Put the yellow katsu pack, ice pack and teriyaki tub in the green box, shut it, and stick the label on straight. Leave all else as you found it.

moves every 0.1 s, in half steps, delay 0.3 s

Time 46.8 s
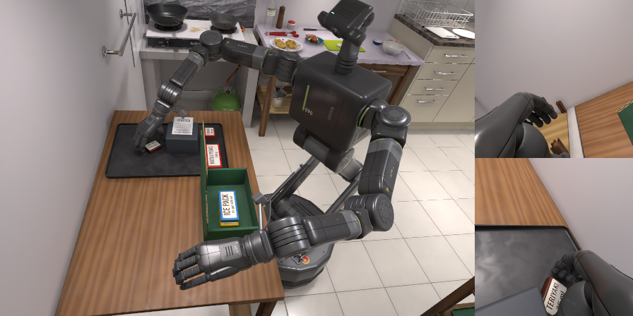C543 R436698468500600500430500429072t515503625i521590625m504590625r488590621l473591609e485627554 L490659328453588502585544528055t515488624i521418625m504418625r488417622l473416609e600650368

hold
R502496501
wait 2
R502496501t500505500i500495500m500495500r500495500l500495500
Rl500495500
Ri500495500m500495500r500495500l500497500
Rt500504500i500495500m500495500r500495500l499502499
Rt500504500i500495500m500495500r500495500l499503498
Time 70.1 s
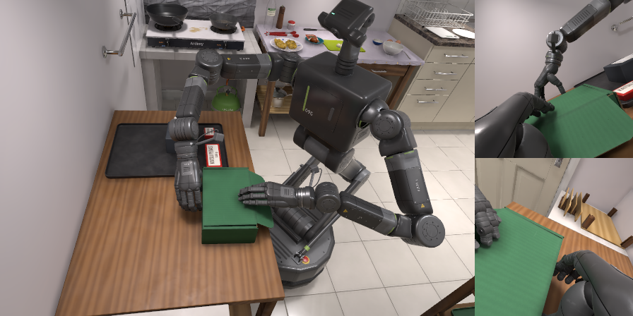C543 R486687400520598500502500400061t515509624i521584625m504584625r487585621l472587609e485625500 L532686403441578523581559507096t512513622i521399626m504393625r488393622l472396603e654679377

Rt502500500 L469452499501500485500t501493502
L455458499501500485500t500493502
Rt503500500i502500500 L445464498501500485500t500493502
Rt504500500 L436474498501500489500t500494501
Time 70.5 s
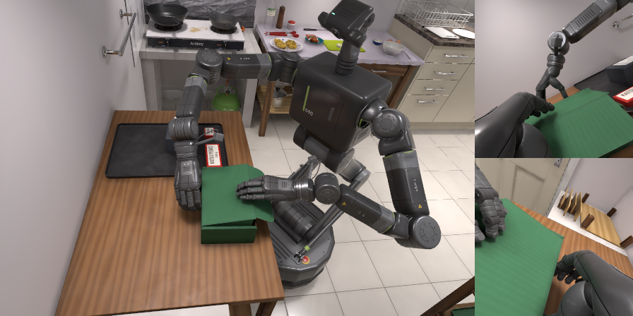C543 R486686400520598500501500400061t513509624i520585625m504584625r487585621l472587609e485625500 L529678403448582523585552508096t514515622i521399626m504393625r488393622l472396603e647676373

L436482498t500495501
Rt504499500i502500500 L442490499
L455494499500500500500
hold
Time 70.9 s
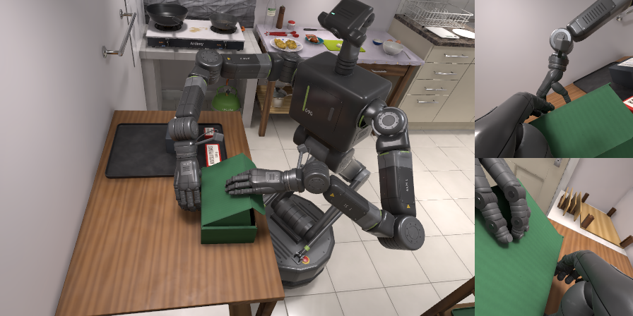C543 R486687400520598500501500400061t514509624i520585625m504584625r487585621l472587609e485625500 L520672402457587524590543508096t515512623i521398626m504393625r488393622l472396603e631674370

L504494502
L531492505
L557488508
L573482507
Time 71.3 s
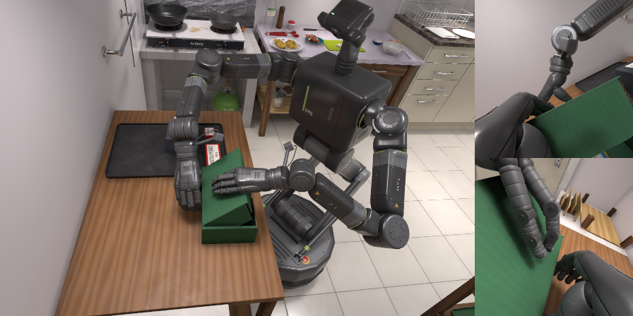C543 R486687401520598500501500400061t514509624i521585625m504584625r487585621l472587609e485625500 L512671401457587524590542508096t515511623i521398626m504393625r488393622l472396603e622674371

L581476509
Rt502500501i500500501 L572462509l500499500
L551448507t500501500i500496499
Rt500500501i499500500 L528448503t500503500i500496499
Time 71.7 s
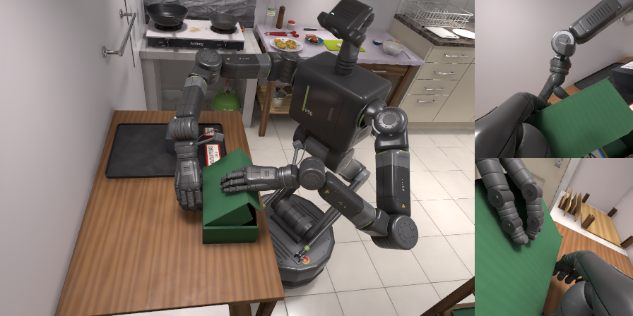C543 R486687401520598500502500400061t516509624i522585625m504584625r487585621l472587609e485625500 L520670402457587524590542508096t515509623i521398626m504393625r488393622l472396603e629673370

R499500502t499500500 L512466504t500503500
L503488504t500502500
L501496503
Rt499500499 Li500499500
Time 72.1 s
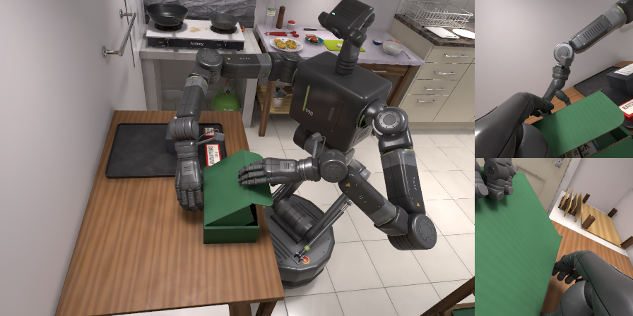C543 R487686400520598500502500400062t517508625i522585626m504584625r487585621l472587609e485625500 L531661403457587524590543508096t515510623i521395624m504393625r488393622l472396602e637668367

hold
hold
R501498503500502500500 L496484503t500496501i500505501m500505500r500505500l500503502
R504498502 L490470502498502499500t500490501i500510501m500511500r500510500l500508504
R505498503500502500500 L486462501497502496500t500489501i500514501m500512500r500511500l500508504
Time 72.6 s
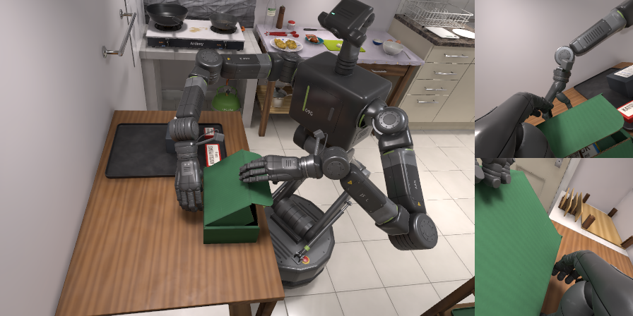C543 R487687400520598500502500400061t516509624i521585626m504584625r487585621l472587609e485625500 L531660403457587524590542508096t515512623i521394624m504393625r488393622l472396602e637667366

R505498503500502500500 L481468501497500494500t500487500i500512500m500512500r500511500l500507503
L477486501498498492500t500488500i500512500m500512500r500511500l500506503
R504498502500502500500 L474506502498498490500t500492500i500499500m500507500r500507500l500508503
L477526501498498490500t500488500i500506500r500508500l500510502
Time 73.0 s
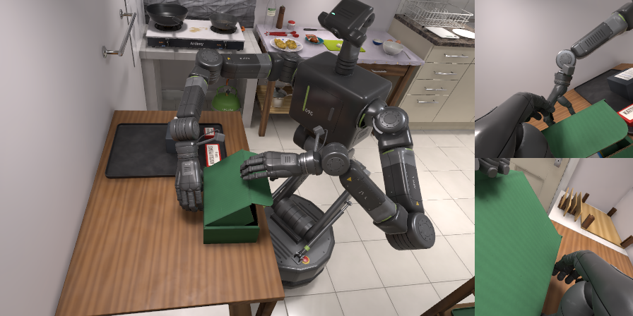C543 R487687400520598500501500400062t515508624i521585626m504584625r487585621l472587609e485624500 L529656403458588524591541507083t515503624i521405625m504404625r488403622l472403606e633665365

L479534500498498492500t500498500i500503500m500502500r500501500l500504501
Rt501500501 L484536501496498500500t500498500m500504500r500503500l500503500
L486536501495500504500t500491500i500504500
L479534500496500495500t501475496i500511499m500506499
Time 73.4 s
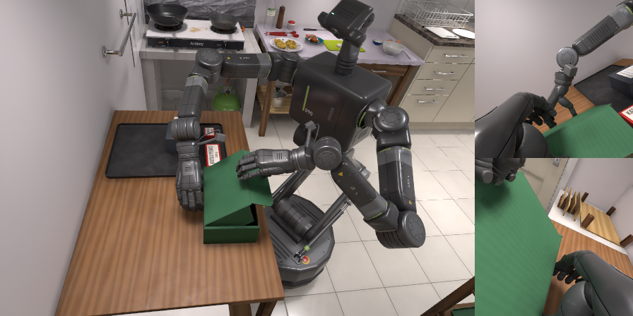C543 R487687400520598500500500400061t514509624i521585625m504584625r487585621l472587609e485624500 L525655403463590522593537508064t515492624i521412626m504414625r488413622l472411609e625664365

L469534499498498483500t502466492i500516498m500508498
L464528499497498480500t499505500i500497500m500499500
Rt503501500 L470530500497498485500t498515501i500492501
L486530501496498495500t498518501i500490500
